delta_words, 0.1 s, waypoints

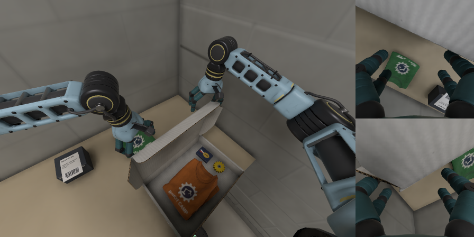R 105 394 416, -12 99 -2, -98 -13 -17, 84, tips 18 -51 131, 19 48 131, -19 48 131, -19 -49 131. L -123 396 242, 14 99 8, -42 14 -90, 84, tips 19 52 131, 19 -48 131, -19 -48 131, -19 49 131. Base. Head -3 49. Camera 679, 0 75 66, 100 0 0

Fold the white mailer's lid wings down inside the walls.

R right 24 down 23 near 40 tipnear 1 ccw 3 tipleft 3 open 9t501495500i500506500m500506500r500494500 L right 32 down 24 near 32 tipaway 2 cw 3 tipright 3 open 9t500505500i500494500m500494500r500506500 B500500500 E497500
